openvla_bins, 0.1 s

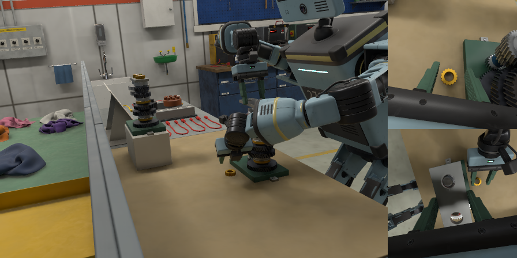R 202 -98 1157, 15 99 2, -95 15 -27, 53. L 123 103 1179, -4 50 86, 99 -12 11, 47. Base. Camera 475, -8 -96 -26

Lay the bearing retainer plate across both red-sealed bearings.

128 129 128 128 128 128 95 128 128 128 128 128 128 110 128 128 128
